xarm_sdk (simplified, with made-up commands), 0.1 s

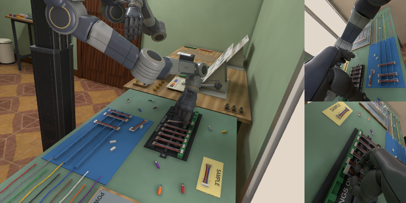R 530 -85 26, -1 -2 -100, -18 -98 2, 2, tips 17 35 107, 18 59 108, 7 45 63, -10 43 56, -22 42 51. L 223 21 319, 6 -25 -97, -23 94 -26, 96, tips 15 12 123, 21 -106 124, 4 -106 125, -13 -107 122, -28 -104 102. Base. Camera 474 -884 490, -11 89 -44, 98 18 12
right.set_servo_cartesian([529.8, -85.3, 26.4, 178.7, 0.1, -10.4])
right.set_gripper_position(14)
right.move_thumb(17.4, 35.1, 106.5)
right.move_index(18.2, 58.7, 107.8)
right.move_middle(6.6, 44.7, 62.9)
right.move_ring(-10.0, 43.1, 55.9)
right.move_little(-21.8, 42.0, 50.7)
left.set_servo_cartesian([223.2, 20.6, 318.8, -165.0, 0.0, -166.2])
left.set_gripper_position(850)
left.move_thumb(15.1, 12.0, 123.1)
left.move_index(21.1, -105.7, 124.2)
left.move_middle(4.0, -106.2, 125.3)
left.move_ring(-12.5, -106.9, 121.5)
left.move_little(-28.1, -104.4, 102.2)
base.move(0.0, 0.0, 0.0)

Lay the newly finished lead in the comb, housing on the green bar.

right.set_servo_cartesian([530.2, -84.7, 17.7, 178.8, 0.0, -10.2])
right.set_gripper_position(0)
right.move_thumb(17.5, 44.0, 101.5)
right.move_index(20.3, 49.2, 102.5)
right.move_middle(6.6, 44.5, 63.0)
right.move_ring(-10.1, 43.3, 55.8)
right.move_little(-21.1, 41.2, 51.4)
left.set_servo_cartesian([223.4, 20.9, 318.8, -165.1, 0.0, -166.2])
base.move(0.1, 0.0, 0.0)
